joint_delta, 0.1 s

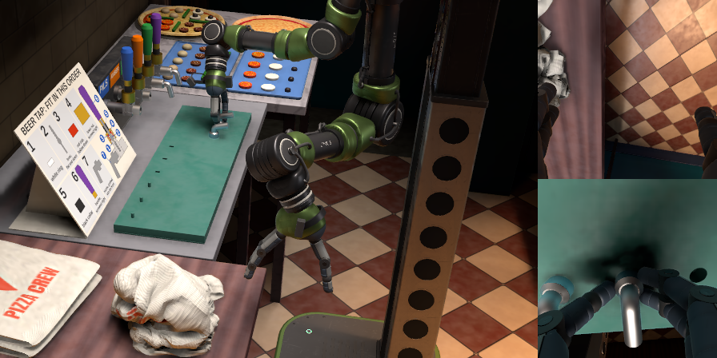R joints 20 10 74 36 -102 75, 474 -299 18, -10 0 -99, 0 -100 0, 20, tips 0 -19 145, 12 18 147, -12 18 147. L joints 60 -12 115 -36 -110 -66, 183 516 111, 10 17 -98, -100 -1 -10, 126, tips 0 75 145, 12 -74 147, -12 -74 147. Torso joints 756. Base. Camera 107 1697 994, 9 -86 -50, -99 -14 6

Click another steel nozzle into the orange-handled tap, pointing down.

R500501497500501499482t500532483i500476489m500474489 B500500500
